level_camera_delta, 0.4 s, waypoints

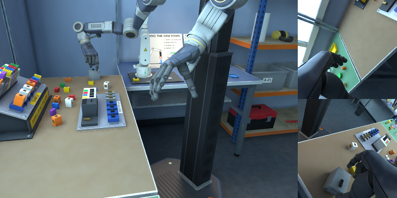R -317 368 1283, 0 100 0, 60 0 -80, 44, tips 15 6 124, 15 86 125, 7 43 74, -10 40 66, -21 39 60. L 79 241 578, 8 92 -38, 98 0 19, 96, tips 15 12 123, 21 -106 124, 4 -106 125, -13 -107 122, -28 -104 102. Base. Camera 1244, 1 40 91, 100 -3 0

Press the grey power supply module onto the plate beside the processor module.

R499535500500500500490t500506500i500491500m500500499r500501499l500500500 L500500500500500500500 B500500500
